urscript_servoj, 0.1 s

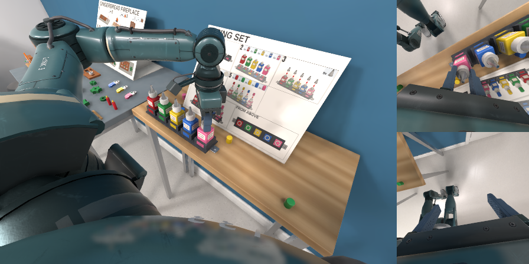R joints 120 80 -82 127 -62 115 -127, 287 -326 242, 0 0 -100, 0 -100 0, 110. L joints 100 68 -97 121 95 -91 -168, 377 281 90, -2 0 -100, 65 76 -1, 28. Torso joints 359. Base. Camera 90 54 428, 52 46 -72, 67 -75 0
servoj([2.0861, 1.3920, -1.4360, 2.2082, -1.0838, 2.0109, -2.2090]) # right
rq_move(0) # right
servoj([1.7509, 1.1846, -1.6944, 2.1136, 1.6643, -1.5803, -2.9288]) # left
rq_move(189) # left
set_torso([0.359])
set_base([0.000, 0.000, 0.0000])

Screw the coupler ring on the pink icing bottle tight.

servoj([1.7500, 1.1868, -1.6934, 2.1162, 1.6619, -1.5769, -2.9351]) # left
rq_move(200) # left
set_base([0.000, 0.000, 0.0002])
